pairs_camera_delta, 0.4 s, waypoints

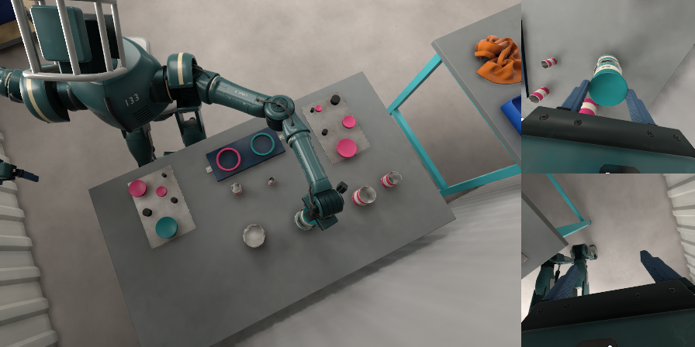R -826 22 1003, 0 25 97, -100 9 -3, 110. L 170 130 951, 0 26 97, 51 83 -22, 66. Base. Camera 1146, 0 -26 -97

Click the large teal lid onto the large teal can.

R: position x=+0 y=+0 z=+0 | L: position x=-1 y=+9 z=+29 rotation rx=-0.1 ry=-0.1 rz=+0.0 grip=-10 | base forward=+0 left=+0 turn_left=+0.0
